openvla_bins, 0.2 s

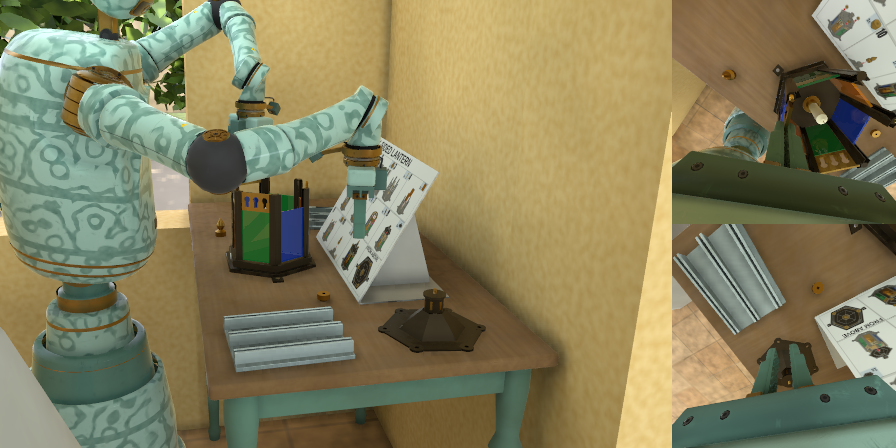R 41 10 1246, -2 96 30, 4 -29 95, 17. L -198 -127 1598, -5 96 27, 68 23 -69, 3. Base. Camera 1336, 2 -96 -29

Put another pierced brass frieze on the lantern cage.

128 128 128 128 128 128 39 127 137 130 131 129 124 0 128 128 128
